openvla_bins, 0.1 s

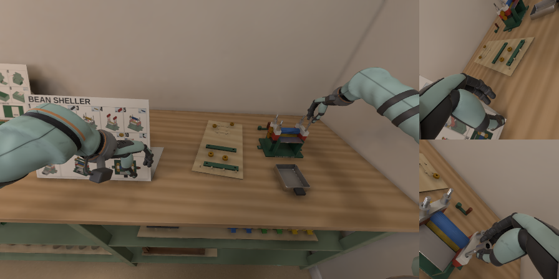R 422 -85 580, -5 77 63, 1 -63 77, 10, tips 13 27 105, 20 49 105, 5 51 105. L -188 79 387, -4 77 63, -44 55 -71, 30, tips 12 -18 105, 20 -61 105, 5 -61 105. Base. Camera 475, 4 -78 -63

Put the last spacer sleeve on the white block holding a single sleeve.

128 129 129 128 125 128 0 128 128 128 128 128 128 128 128 128 128 128 128 128 128 128 94 128 128 128 128 128 128 128 128 128 128 128 128
